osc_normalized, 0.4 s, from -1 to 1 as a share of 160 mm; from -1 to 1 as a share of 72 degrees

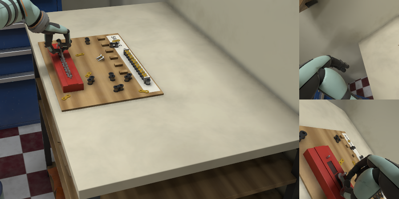R 381 -395 871, 8 -6 -100, 99 -14 8, 0, tips 15 32 90, 16 45 92, 6 37 56. L 466 -56 1175, 0 0 -100, -100 0 0, 81, tips 13 10 103, 18 -89 104, 3 -90 105. Camera -212 -1378 1426, 59 60 -54, 73 -69 4

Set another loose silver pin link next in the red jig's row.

[0.001, 0.001, -0.026, -0.010, 0.000, 0.007, 1.00, 0.000, 0.000, 0.000, 0.000, 0.000, 0.000, 0.000, 0.000, 0.000, 0.000, 0.000, 0.000, 0.000, 0.000, 0.000, -1.00, 0.000, 0.000, 0.000, 0.000, 0.000, 0.000, 0.000, 0.000, 0.000]
